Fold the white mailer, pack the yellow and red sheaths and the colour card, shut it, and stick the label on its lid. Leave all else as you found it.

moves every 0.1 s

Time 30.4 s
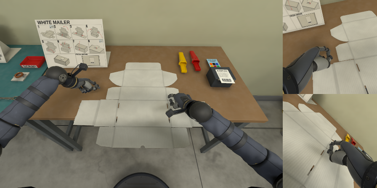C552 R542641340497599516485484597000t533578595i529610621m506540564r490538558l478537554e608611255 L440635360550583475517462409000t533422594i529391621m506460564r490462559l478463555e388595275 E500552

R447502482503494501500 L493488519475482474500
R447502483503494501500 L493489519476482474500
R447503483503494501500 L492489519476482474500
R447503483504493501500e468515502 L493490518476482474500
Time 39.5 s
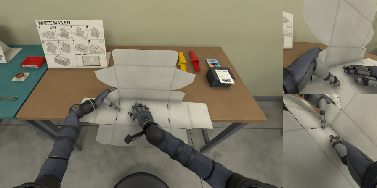C551 R500660328494598518469481593030t555604574i527643597m504655600r482644598l461620588e579627254 L473642356586549510485545412096t517512623i521396625m504394625r488393622l472395602e423627253 E500552

Ri500495505m503483516 L499523499i500500499
R501508494491500497500i500493506r502492508 L500524498i500498499
R501495494491501497500i500493507 L504518498500499499500t490504499i501496499
R504484488493500498500 Lt484506498i501495498
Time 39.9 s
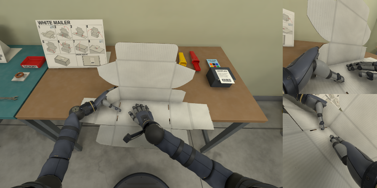C552 R500657326496599515471484594024t555604574i527637603m506648608r484638604l461620588e579627254 L472646356587549509485543411096t533509624i520396625m504394625r488393622l472395602e424627253 E500552

R509477478498497500500i500498503r501495505 Lt480506498
R516477467504493502500i500504497m500489508r499505495 Lt478507498i501497499
R521482456508489504500i500506494m498506495r498508492e549486469 Lt475507497i501497499
R523490450511487505500i500506494m498511491 Lt473507497
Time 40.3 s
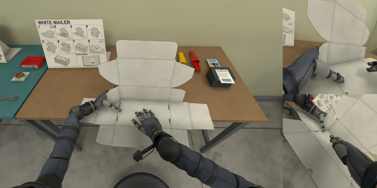C552 R507648310489597524461474588022t555604574i527640600m506640614r483642600l461620588e591623245 L472646356587548509486542411096t532509624i521393624m504394625r488393622l472395602e424627253 E500552

R522498448512486506500i500504496m498513489r499504496 Lt471508496
R519506448512487507500m499509491 Lt469508495
R517512449513488509500m499506494 Lt468508495
R513514456511490508500e521468448 Lt466508494i502501500
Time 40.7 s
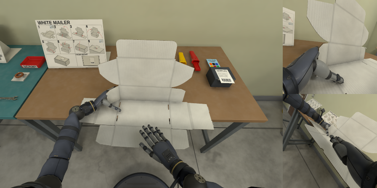C551 R514650291475589537451455575029t555604574i527643597m505652604r482645598l460621588e611609221 L472645356587548508486542410096t530510623i520392623m504394625r488393622l472395602e424627253 E500552

R508512469506493505500e509479464 Lt465508494
R505508481504495503500e500487471 Lt466508493i502502501
R505506485504496503500e496490470 Lt465508493
R506506484503496503500m500500499e492490468 Lt464508492i502500500
